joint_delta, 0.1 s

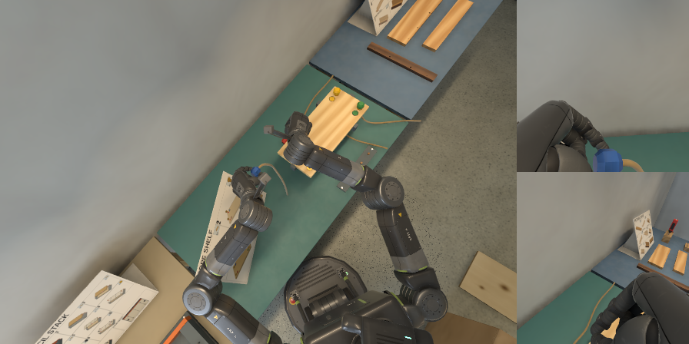R joints 103 11 -68 56 39 -94 91, 691 -123 1261, 41 17 -90, 62 -77 13, 0, tips 14 41 123, 19 52 126, 7 44 68, -10 41 61, -21 40 55. L joints 105 27 -69 91 59 -88 108, 580 56 1291, 37 -53 -77, -82 -57 0, 13, tips 15 -26 124, 15 -65 125, 7 -45 62, -10 -43 56, -22 -42 51. Torso joints 330. Base. Camera 261 65 2162, 34 -2 -94, -42 -90 -13

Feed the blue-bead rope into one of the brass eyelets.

R500499500497500502499500t501503499i500497499m500500500r500500500l500500500 L499499499498499502499487t502474491i504525490m500500500r500501500l501501501
